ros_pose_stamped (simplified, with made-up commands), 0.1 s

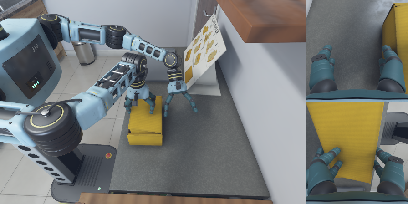R 474 8 957, 1 0 -100, -100 -3 -1, 73, tips 19 -45 130, 19 44 132, -19 45 131, -19 -46 131. L 643 31 923, 18 -63 -75, -98 -13 -12, 112, tips 19 66 131, 19 -66 132, -19 -66 131, -19 66 131. Base. Camera 586 -464 1494, -8 69 -72, 100 8 -4
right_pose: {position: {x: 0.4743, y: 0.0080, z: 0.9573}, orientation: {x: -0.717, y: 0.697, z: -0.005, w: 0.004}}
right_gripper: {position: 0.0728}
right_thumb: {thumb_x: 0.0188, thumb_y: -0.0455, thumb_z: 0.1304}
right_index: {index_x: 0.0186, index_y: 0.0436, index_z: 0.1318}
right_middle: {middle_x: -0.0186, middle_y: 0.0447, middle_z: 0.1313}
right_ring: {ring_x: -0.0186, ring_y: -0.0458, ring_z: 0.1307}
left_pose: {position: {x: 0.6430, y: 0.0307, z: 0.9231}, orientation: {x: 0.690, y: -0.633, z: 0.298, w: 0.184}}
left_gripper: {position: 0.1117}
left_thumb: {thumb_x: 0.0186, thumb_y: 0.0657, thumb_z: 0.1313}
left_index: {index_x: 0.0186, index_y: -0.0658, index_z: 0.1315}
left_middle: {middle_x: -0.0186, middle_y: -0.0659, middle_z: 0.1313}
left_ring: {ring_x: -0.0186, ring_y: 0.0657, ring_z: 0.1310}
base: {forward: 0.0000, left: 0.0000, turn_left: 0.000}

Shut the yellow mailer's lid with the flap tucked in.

right_pose: {position: {x: 0.4724, y: 0.0079, z: 0.9450}, orientation: {x: -0.717, y: 0.697, z: 0.006, w: -0.005}}
right_gripper: {position: 0.0603}
right_thumb: {thumb_x: 0.0188, thumb_y: -0.0415, thumb_z: 0.1314}
right_index: {index_x: 0.0186, index_y: 0.0385, index_z: 0.1319}
right_middle: {middle_x: -0.0186, middle_y: 0.0431, middle_z: 0.1314}
right_ring: {ring_x: -0.0186, ring_y: -0.0419, ring_z: 0.1309}
left_pose: {position: {x: 0.6435, y: 0.0308, z: 0.9226}, orientation: {x: 0.691, y: -0.633, z: 0.297, w: 0.185}}
left_thumb: {thumb_x: 0.0186, thumb_y: 0.0660, thumb_z: 0.1312}
left_index: {index_x: 0.0186, index_y: -0.0662, index_z: 0.1313}
left_middle: {middle_x: -0.0186, middle_y: -0.0662, middle_z: 0.1314}
left_ring: {ring_x: -0.0186, ring_y: 0.0656, ring_z: 0.1309}
base: {forward: 0.0001, left: 0.0000, turn_left: 0.000}
